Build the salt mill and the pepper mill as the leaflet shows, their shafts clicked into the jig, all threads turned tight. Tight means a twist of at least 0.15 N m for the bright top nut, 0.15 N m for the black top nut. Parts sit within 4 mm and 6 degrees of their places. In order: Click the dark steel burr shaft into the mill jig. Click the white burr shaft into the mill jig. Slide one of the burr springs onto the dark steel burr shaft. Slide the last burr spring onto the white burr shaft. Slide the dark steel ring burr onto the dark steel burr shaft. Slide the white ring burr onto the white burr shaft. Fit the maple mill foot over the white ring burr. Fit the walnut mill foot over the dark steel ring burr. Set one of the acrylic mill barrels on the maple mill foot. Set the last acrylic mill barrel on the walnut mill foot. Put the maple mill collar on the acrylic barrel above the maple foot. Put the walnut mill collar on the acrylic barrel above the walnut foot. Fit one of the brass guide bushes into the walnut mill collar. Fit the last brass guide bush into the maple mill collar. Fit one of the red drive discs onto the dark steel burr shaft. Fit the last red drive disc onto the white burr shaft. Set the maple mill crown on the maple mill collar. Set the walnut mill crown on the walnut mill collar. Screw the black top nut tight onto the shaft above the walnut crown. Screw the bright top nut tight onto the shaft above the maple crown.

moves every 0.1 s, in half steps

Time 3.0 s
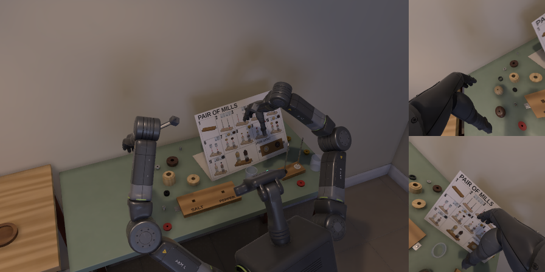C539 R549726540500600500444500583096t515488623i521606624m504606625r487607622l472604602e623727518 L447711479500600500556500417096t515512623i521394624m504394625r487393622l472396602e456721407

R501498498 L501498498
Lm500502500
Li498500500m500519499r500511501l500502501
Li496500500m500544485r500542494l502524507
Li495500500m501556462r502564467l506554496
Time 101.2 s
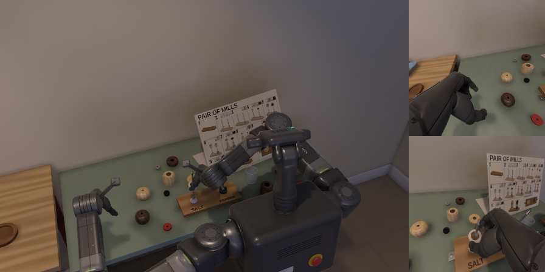C539 R487765496453588511522500598016t514525624i515566625m506545563r490543555l478542551e566708511 L417748455531592525563500422030t515484624i515422626m507457574r490460566l479460559e441725352

R504586501e489610514
R504574501e493598507
R502560500e497582504
R502540500e498550500
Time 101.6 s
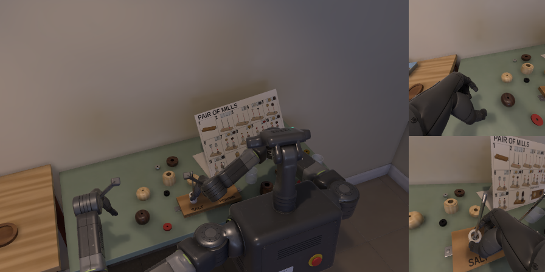C539 R487779496453588510522500598016t514525624i515566625m506545563r490543555l478542551e565726513 L417748455531592525563500422030t515484624i515422626m507457574r490460566l479460559e441725352

R502528500e496530497
R502516500e496520497
R502510500e498520498
Re498516498
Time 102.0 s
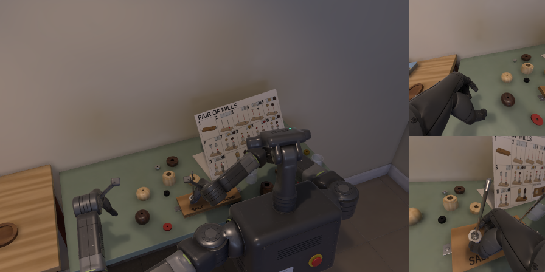C539 R487782495453588510522500598016t514524624i515566625m506545563r490543555l478542551e565732513 L417748455531592525563500422030t515484624i515422626m507457574r490460566l479460559e441725352

hold
hold
R502498502500496500500t501509498i501492498 L508502514500502500500t500503500i500498500
R502498502500494500500t500503500i500497500 L515508527500504500500t500508500i500492500
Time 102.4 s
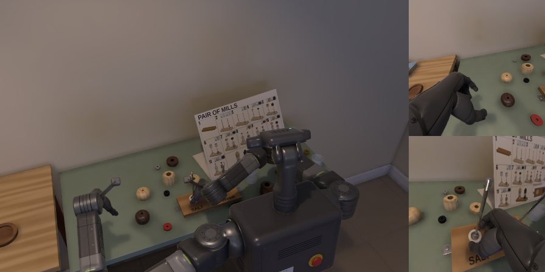C539 R487782495453588510521500598016t515524624i515566625m506545563r490543555l478542551e565733513 L417749456531592525562500422032t515486624i515421626m507457574r490460566l479460559e441725352

Rt500499500i500501500 L529518554500510500500t500514500i500487500
R504498501t500499500i500501500 L539526576502516498500t500515500i500486500
R506492499t500499500i500502500 L548532594503520496500
R511482498t500498500i500502500 L551534601503520496500
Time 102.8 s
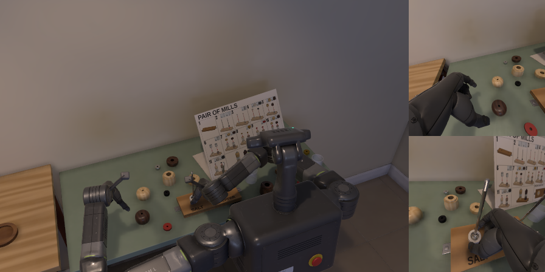C539 R487781495453588509519500598020t515522624i515568625m506545563r490543555l478542551e566732514 L424754470535591522554500416055t515501624i515406626m507457574r490460566l479460559e435725361

R519464497500502500500t500495500i500507500m500499502r500499501l500499501 L552534603503520496500
R527450495500504500500t500492500i500510500m500499506r500499502 L553532601502518498500
R536430494t500495500m500498507r500499505l500499504 L553532601503518496500
R540416493m500499507r500499504l501499504e519426508 L553534601503520496500
